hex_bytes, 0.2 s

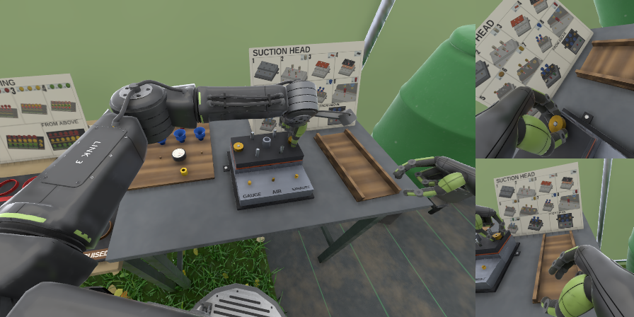R 419 409 275, -71 70 9, 10 -2 99, 37, tips 15 21 124, 23 73 125, 7 73 125, -10 40 66, -21 39 59. L 167 413 431, -1 100 0, -32 -1 -95, 19, tips 21 -34 124, 23 -69 125, 5 -67 125, -10 -43 56, -22 -42 51. Base. Head 10 49. Camera 514, 0 75 66, 100 0 0

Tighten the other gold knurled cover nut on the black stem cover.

8008008008008008009D18008008008008008008008008008008008008008008007FB7FF8008167F485CF487EE801800800800800800800800800800800800800800800800800800800
